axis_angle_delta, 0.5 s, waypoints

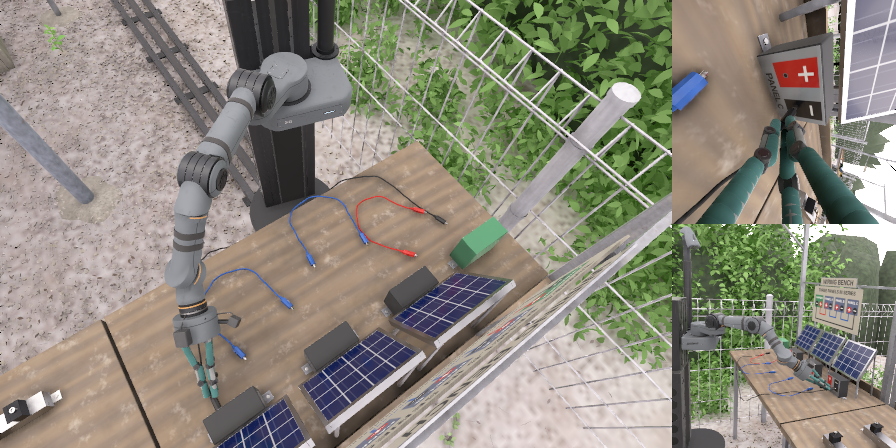R 794 -421 54, 83 -10 -55, 50 57 66, 10. Base. Camera 964 -211 1093, -43 20 -88, 34 94 4

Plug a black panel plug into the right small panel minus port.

position: 2.4 1.4 -0.1; rotation: 0.02 -0.65 0.76 2.0; gripper: 0.0
base: 0.0 0.0 0.0
